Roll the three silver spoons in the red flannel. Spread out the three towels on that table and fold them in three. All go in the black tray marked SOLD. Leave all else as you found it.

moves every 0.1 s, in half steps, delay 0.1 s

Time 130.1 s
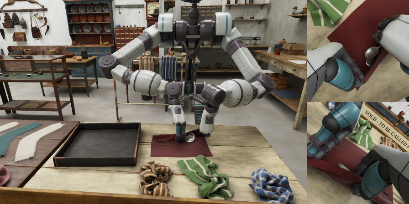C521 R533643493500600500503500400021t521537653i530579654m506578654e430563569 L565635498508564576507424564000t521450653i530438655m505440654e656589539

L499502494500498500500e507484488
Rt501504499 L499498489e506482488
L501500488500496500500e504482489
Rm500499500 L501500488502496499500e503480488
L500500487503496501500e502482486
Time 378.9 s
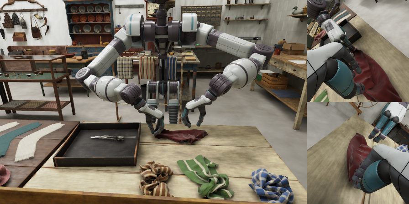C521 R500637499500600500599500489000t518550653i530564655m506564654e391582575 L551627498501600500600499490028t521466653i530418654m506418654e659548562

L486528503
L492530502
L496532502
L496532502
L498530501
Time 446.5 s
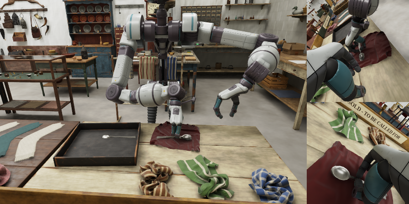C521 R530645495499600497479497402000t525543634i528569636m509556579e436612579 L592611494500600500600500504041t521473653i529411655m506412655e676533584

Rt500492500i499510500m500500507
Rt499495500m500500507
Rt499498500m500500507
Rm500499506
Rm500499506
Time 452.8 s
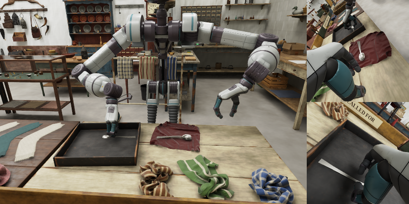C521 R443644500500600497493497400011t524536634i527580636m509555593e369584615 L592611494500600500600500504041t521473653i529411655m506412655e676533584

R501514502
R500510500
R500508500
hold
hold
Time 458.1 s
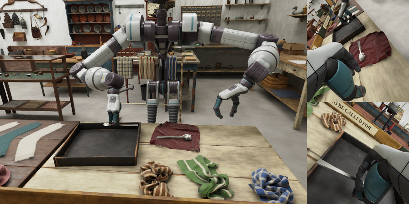C521 R447628499499600497493497400000t524544633i528568636m509555581e368581611 L592611494500600500600500504041t521473653i529411655m506412655e676533584

R531500496
R539500494500502500500
R548500494
R555500493500502500500
R562500494500502500500e541528465
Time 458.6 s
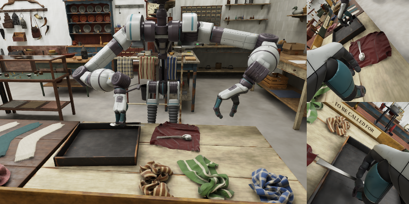C521 R458628498500600497492497400000t524544633i528568636m509555581e374586605 L592611494500600500600500504041t521473653i529411655m506412655e676533584

R565500493e545528460
R570500493500502500500e551530459
R573502491e559532460
R576500492498502501500e560530460
R576500492498504501500e562528459
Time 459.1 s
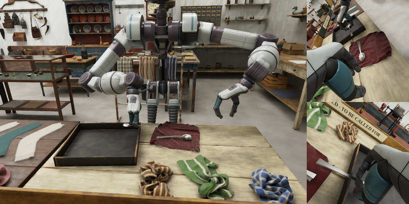C521 R476628495500600497490497401000t524544633i528568636m509555581e387594595 L592611494500600500600500504041t521473653i529411655m506412655e676533584

R576500492e563526460
R574500493500502500500e564522462
R572502492e561520466
R570502493500502500500e560518468
R564502494e558514472
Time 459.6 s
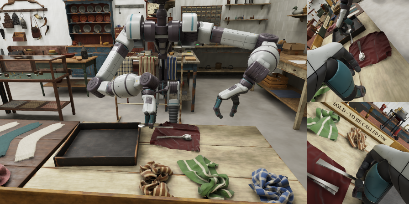C521 R496628493499600497488497401000t524544633i528568636m509555581e404601585 L592611494500600500600500504041t521473653i529411655m506412655e676533584

R559502494500502500500e552512475
R554502496
R547502495
R538500495
R530502497
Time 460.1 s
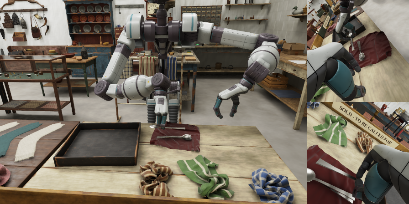C521 R510629491499600497486497401000t524544633i528568636m509555581e418604578 L592611494500600500600500504041t521473653i529411655m506412655e676533584

R524506499
R519512498
R515518499
R513524498
R513526498e507504501
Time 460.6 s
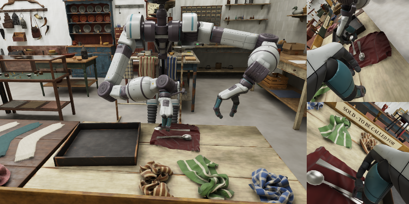C521 R517632491499600497486497401000t524544633i528568636m509555581e424606576 L592611494500600500600500504041t521473653i529411655m506412655e676533584

R511526499e505504502
R509522500e506504504
R507518501e506504504
R504508500
Rt501504499
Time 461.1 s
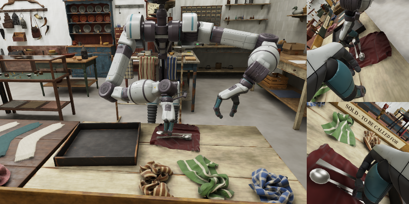C521 R519638490499600497486497401000t524544633i528568636m509555581e425607577 L592611494500600500600500504041t521473653i529411655m506412655e676533584

hold
hold
R500504500500502500500
R500506500
R500508500500502500500
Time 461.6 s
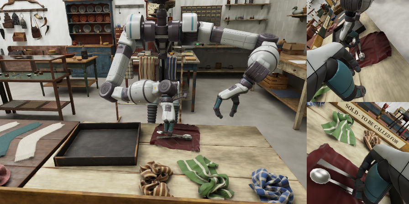C521 R519639490499600497485497401000t524544634i528567636m509555581e426607577 L592611494500600500600500504041t521473653i529411655m506412655e676533584

R499508498500502500500
R500510500500504500500
R500510500
R500510500500502500500
R499508498500502500500
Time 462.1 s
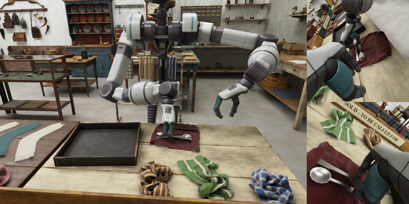C521 R519641490499600497483497401000t524544634i528567636m509555581e427608578 L592611494500600500600500504041t521473653i529411655m506412655e676533584

R499508498500504500500
R499510498
R500508500
R500506500500502500500
hold
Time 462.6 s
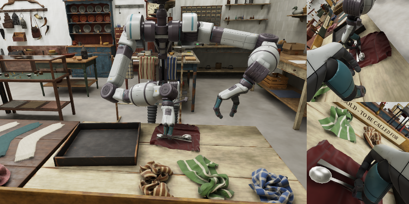C521 R519644490499600497481497402000t524544634i528567636m509555581e428609579 L592611494500600500600500504041t521473653i529411655m506412655e676533584

hold
hold
Rt500502499i500498499
Rt500501500i500499500
Rt500499500i500501500
hold
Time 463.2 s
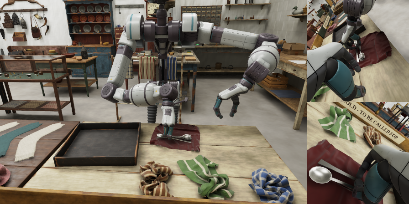C521 R519644490499600497480497402000t524544634i527567636m509555581e428609579 L592611494500600500600500504041t521473653i529411655m506412655e676533584

Rt500498500i500502500
Rt500498500i500502500m500500501
Rt500495500i499507500m500499506
Rt500497499m500499509
Rt500499499m500499509
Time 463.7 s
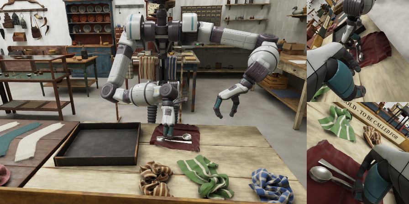C521 R519644490499600497480497402003t524540634i527572636m509554584e428609579 L592611494500600500600500504041t521473653i529411655m506412655e676533584

Rt500501499m500500506
Rm500500504
hold
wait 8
R500496500
R500492500
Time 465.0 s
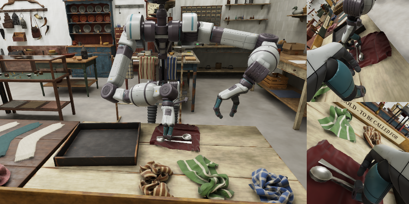C521 R519644490499600497480497402004t524540633i527575636m509554593e428609579 L592611494500600500600500504041t521473653i529411655m506412655e676533584

R499482498
R498474496
R498468496e496488487
R497466499e495488485
R496464497
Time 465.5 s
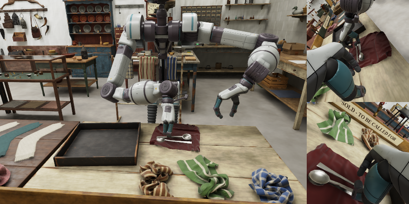C521 R519638490499600497480497402004t524540633i527575636m509554593e428608577 L592611494500600500600500504041t521473653i529411655m506412655e676533584

R496470497
R497474495500498500500
R494480496500494500500
R489482496500488500500
R484484494500480500500
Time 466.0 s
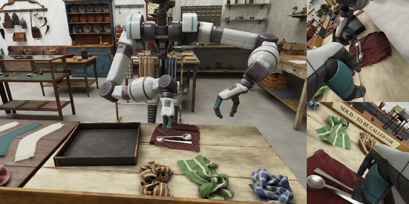C521 R518631489499600497482497402004t524540633i527575636m509554593e426606575 L592611494500600500600500504041t521473653i529411655m506412655e676533584

R480486496502474499500
R476486496503470501500
R476486496502466499500e443468497
R473488495504466498500
R473490495504466498500
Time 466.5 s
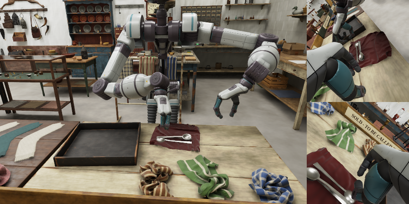C521 R513626488499600497507498400004t524540633i527575636m509554593e415600574 L592611494500600500600500504041t521473653i529411655m506412655e676533584

R476490496502468499500
R481490498502472499500
R486492498504476498500
R489496496502484499500
R495498498
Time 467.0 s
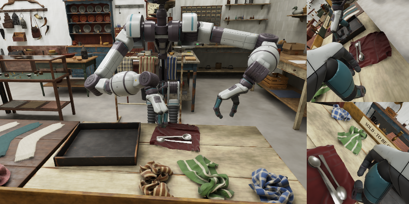C521 R507624487499600500535500406004t524540633i527575636m509554593e403593574 L592611494500600500600500504041t521473653i529411655m506412655e676533584

hold
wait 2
Rt500499501i499502502m500500501
Rt500491511i498513512m499502514
Rt501476519i497532519m498514538
Rt499456518i501545515m496548556
